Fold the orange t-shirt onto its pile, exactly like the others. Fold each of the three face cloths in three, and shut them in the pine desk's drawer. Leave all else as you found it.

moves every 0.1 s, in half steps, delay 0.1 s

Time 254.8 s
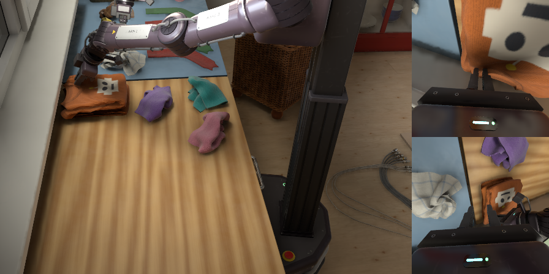C541 R431704614489589456513457410030e510630662 L395726582447583519514530406009e490645521

L505494506507500502500
L506492500
L507488499503500500500
L507490496
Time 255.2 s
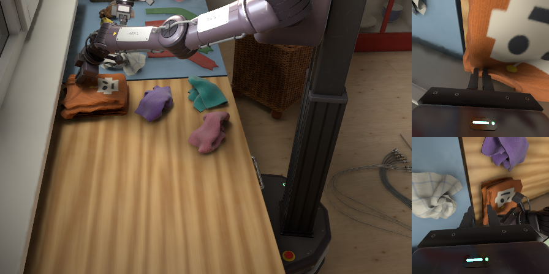C541 R431704614489589456513457410030e510630662 L395725584446582522514534407009e490646520

hold
hold
hold
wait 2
L506494495
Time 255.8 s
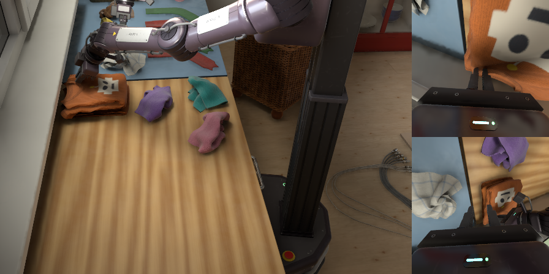C541 R431704614489589456513457410030e510630662 L396724584446581522514534407009e490647518

hold
hold
hold
L506484497
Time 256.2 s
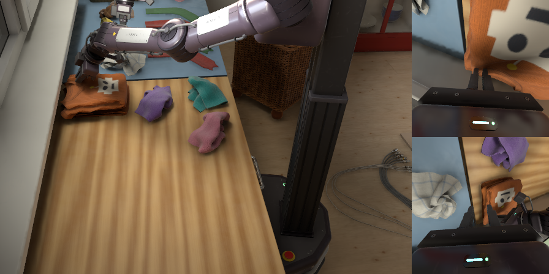C541 R431704614489589456513457410030e510630662 L396724584446581522514535407009e489647518

L510472496
L517466492499500501500
L523464489500500500505
L524466488500502494500
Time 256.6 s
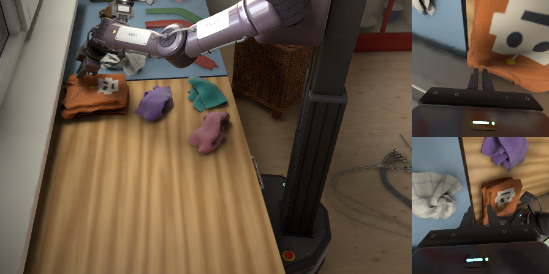C541 R431704614489589456513457410030e510630662 L398719583446581522513534407009e489648512

L527470485499504490500
L530474483499504487500
L533476477498504486507
L538476473498504486500
